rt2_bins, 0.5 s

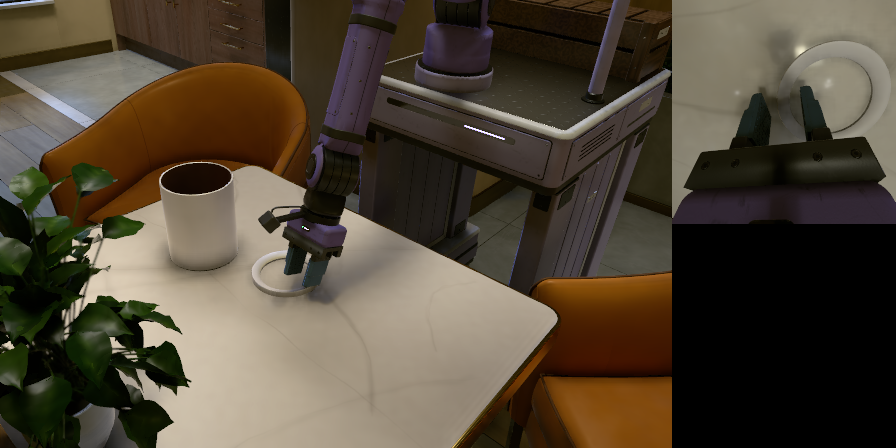R 903 92 788, 35 0 -94, 0 -100 0, 36. Camera 1440 648 1378, -63 -57 -53, -69 73 4

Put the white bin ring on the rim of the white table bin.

0 128 129 115 128 128 128 157
